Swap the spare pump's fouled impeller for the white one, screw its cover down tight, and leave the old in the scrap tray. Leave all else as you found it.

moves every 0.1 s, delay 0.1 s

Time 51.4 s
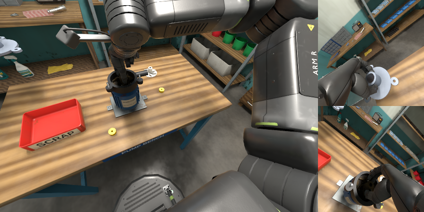C553 R473568332500600500456500590028t515525624i524568625m506568625r490540566l478539560e563513322 L379547339500600500543500410032t515477624i524429626m506430625r489457556l478459551e387522241

Rt500502500i499495500m500495500
Rt500499500i500495500m500495500
Ri500495500m500495500
Rt500502500i500499500m500499500
Rt501511497i499496498m499496497r500500499l501500499
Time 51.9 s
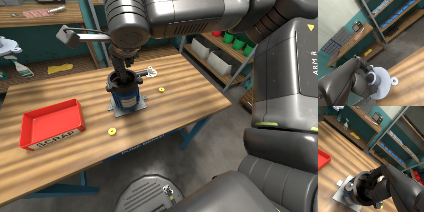C553 R473568332500600500456500590019t515527625i524561626m507561626r490540566l478539560e563513322 L379547339500600500543500410032t515477624i524429626m506430625r489457556l478459551e387522241

Rt502521494i498492497m499492496r500500497l501500497
Rt503526490i498488495m499488494
Rt503525491r500500497l501500497
R501498498i498488496m500488495r500500497l501501497
R500497498
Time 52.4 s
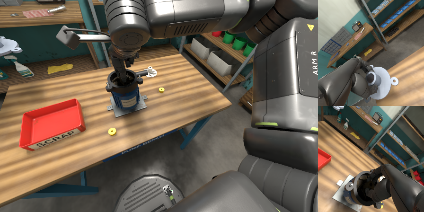C553 R473569332500600500456500590014t514531624i524560625m506560625r490540563l479539557e563513322 L379547339500600500543500410032t515477624i524429626m506430625r489457556l478459551e387522241

R500496498r500500497l500500498
R500494498i498487495r500501497l500500498
R500491498
R500482498
R501468498m499488494r500501498l500501499
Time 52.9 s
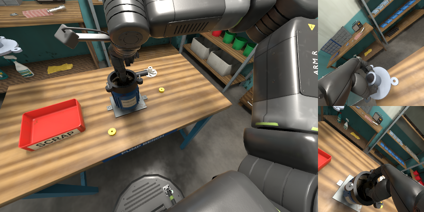C553 R473567332500600500456500590014t514531624i524560625m506560625r490540558l479540553e563513321 L379547339500600500543500410032t515477624i524429626m506430625r489457556l478459551e387522241

R495460496
R484459491499497500500e485481490 Lt500481495i500511497
R471472485499493499500t502521493i498489496m500490496r499501499l500501499e474485493
R461493480500488500500t502516495i499491497m500493497e466494498
R455513476500485500500r499501499l500501499
